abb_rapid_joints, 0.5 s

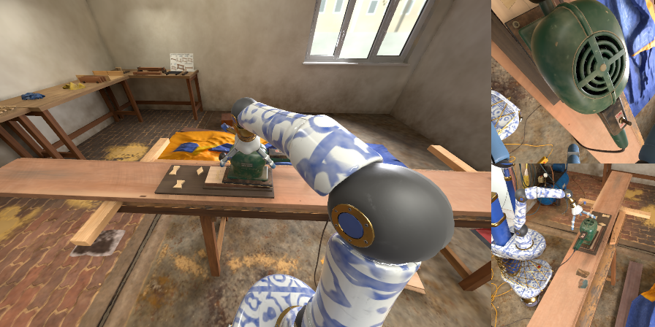R joints 0 6 26 93 -21 55 95, 549 157 283, 51 -2 -86, 41 -88 26, 142, tips 0 -109 127, 94 55 130, -95 55 129. Torso joints 355. Base. Head 1 39. Camera 26 153 661, 77 2 -63, 2 -100 0
MoveAbsJ [-0.3,6.5,26.2,93.5,-20.6,54.7,95.3], vmax, fine, tool0;
g_MoveTo 142.1;
Set_thumb [0.0,-108.7,127.3];
Set_index [94.1,54.6,129.6];
Set_middle [-94.9,55.2,128.9];
Set_torso [355.2];
Set_base [0.0,0.0,0.0];
Set_head [1.4,39.2];

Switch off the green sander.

MoveAbsJ [4.4,15.1,24.5,75.2,-9.9,60.0,88.3], vmax, fine, tool0;
Set_thumb [0.0,-108.9,126.8];
Set_index [95.3,55.4,128.3];
Set_middle [-95.2,55.5,128.6];
Set_base [0.0,0.1,0.0];
Set_head [1.2,39.2];
